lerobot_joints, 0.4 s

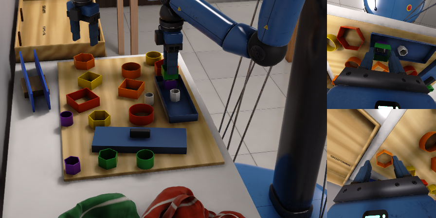R joints 9 20 84 0 -104 -56, 548 -286 823, 0 0 -100, -74 68 0, 61. L joints -52 3 104 0 -107 52, 310 -77 812, 0 0 -100, 0 100 0, 42. Torso joints 673. Base. Camera 611 1307 1550, -17 -83 -53, -98 19 2
{"right_j1.pos": 8.6, "right_j2.pos": 19.5, "right_j3.pos": 84.1, "right_j4.pos": 0.0, "right_j5.pos": -103.8, "right_j6.pos": -56.0, "right_grip.pos": 65, "left_j1.pos": -52.0, "left_j2.pos": 3.3, "left_j3.pos": 103.8, "left_j4.pos": -0.2, "left_j5.pos": -107.2, "left_j6.pos": 52.1, "left_grip.pos": 45, "t1.pos": 672.8, "forward.pos": 0.0, "left.pos": 0.0, "turn_left.pos": 0.0}

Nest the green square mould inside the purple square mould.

{"right_j1.pos": 8.6, "right_j2.pos": 19.5, "right_j3.pos": 84.1, "right_j4.pos": 0.0, "right_j5.pos": -103.8, "right_j6.pos": -56.0, "right_grip.pos": 65, "left_j1.pos": -52.1, "left_j2.pos": 3.2, "left_j3.pos": 102.9, "left_j4.pos": -0.1, "left_j5.pos": -106.1, "left_j6.pos": 52.1, "left_grip.pos": 42, "t1.pos": 672.8, "forward.pos": 0.1, "left.pos": 0.0, "turn_left.pos": 0.0}
